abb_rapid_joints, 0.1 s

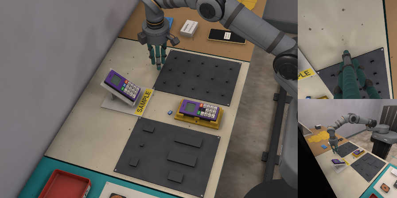R joints 45 -29 63 53 -22 75 -58, 651 -248 811, 0 -2 -100, 38 -92 2, 29. Torso joints 698. Camera 265 735 1830, 27 -59 -76, -94 -34 -7
MoveAbsJ [44.7,-29.2,62.6,53.1,-22.2,75.3,-58.5], vmax, fine, tool0;
g_MoveTo 29.1;
Set_torso [697.6];

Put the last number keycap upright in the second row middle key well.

MoveAbsJ [44.5,-29.4,63.7,53.1,-22.6,73.9,-56.9], vmax, fine, tool0;
